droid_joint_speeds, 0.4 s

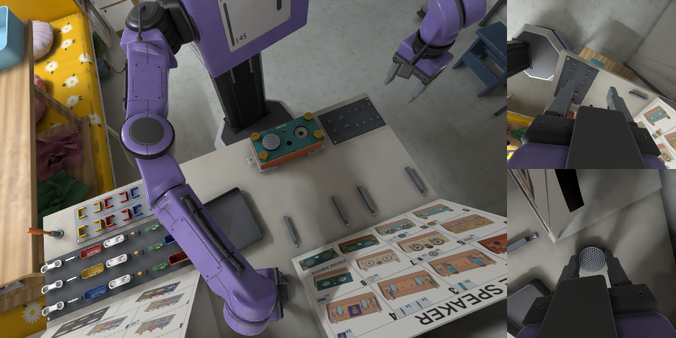R joints 92 32 67 41 -37 -84 -34, 680 -332 20, 10 18 -98, 88 -47 0, 50. L joints 129 48 56 111 84 93 -62, 466 198 141, 0 0 -100, 100 5 0, 63. Torso joints 634. Base. Camera 643 -291 685, -36 11 -93, 54 83 -11

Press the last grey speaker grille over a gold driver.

[0.21, 0.22, -0.05, 0.37, -0.03, -0.05, 0.16, 0.57, 0.00, 0.00, 0.00, 0.01, 0.00, 0.00, 0.00, 0.33, 0.000, 0.000, 0.000, 0.000]
